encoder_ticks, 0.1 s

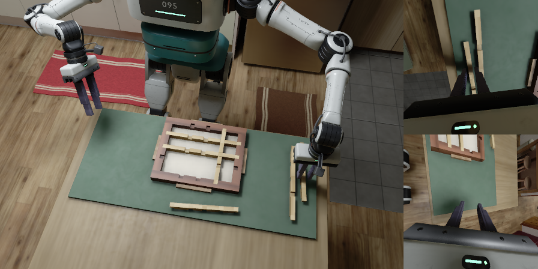R joints 31 58 -25 137 -117 87 -28, 426 -206 152, 46 27 -85, 89 -16 43, 40. L joints 66 71 -71 76 -96 85 10, 458 529 49, 0 0 -100, 11 -99 0, 24. Torso joints 336. Base. Camera 1028 302 1132, -51 -11 -85, -22 97 0
2403,2710,1763,3606,718,3041,1729,40,2799,2858,1241,2909,954,3012,2161,24,336,0,0,2048

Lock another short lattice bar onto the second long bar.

2403,2710,1764,3606,719,3041,1729,40,2776,2850,1247,2898,949,2994,2156,0,335,0,0,2048
